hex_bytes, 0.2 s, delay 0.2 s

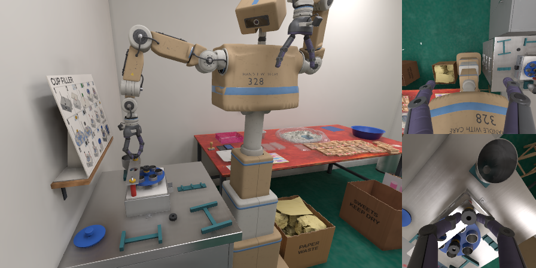R -307 370 851, 0 100 0, 51 0 86, 23, tips 0 -21 145, 0 19 146. L 350 -30 771, 0 100 0, -97 0 -25, 126, tips 0 75 146, 0 -74 147. Base. Camera 1409, 0 30 95, 100 0 0

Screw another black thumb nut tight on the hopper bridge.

8008057FB802805D42EFB800800800800800800800800800800800800000800800800800800800800800800
